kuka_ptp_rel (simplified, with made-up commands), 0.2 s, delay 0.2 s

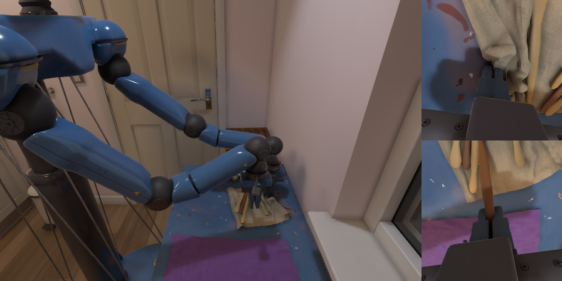R joints -19 33 79 0 -112 -75, 586 -40 932, 0 0 -100, 100 7 0, 9. L joints -7 46 37 7 -82 -84, 675 115 835, 1 -12 -99, -100 0 -1, 2. Torso joints 690. Base. Camera 494 -612 1504, -7 87 -48, 100 6 -5

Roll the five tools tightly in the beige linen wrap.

R: PTP_REL {A1 2.80, A2 -1.40, A3 1.12, A4 7.66, A5 2.80, A6 -0.88}
R: GRIP(6.6)
L: GRIP(3.0)
